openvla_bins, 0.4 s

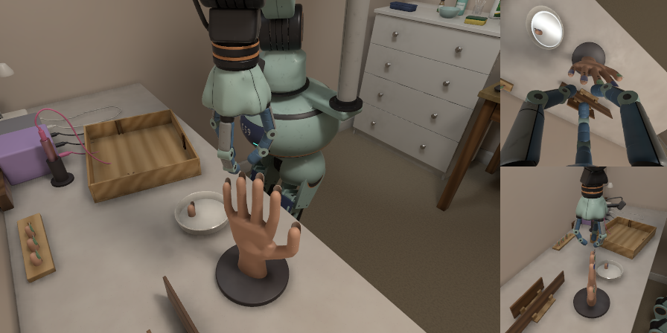R -18 -14 507, 0 80 59, 66 45 -61, 26, tips 0 -21 147, 18 11 147, -18 11 147. Base. Camera 579, -1 -81 -59

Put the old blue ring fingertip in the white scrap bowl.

129 148 145 128 129 129 44 128 130 128 127 127 128 130 127 128 128 128 128
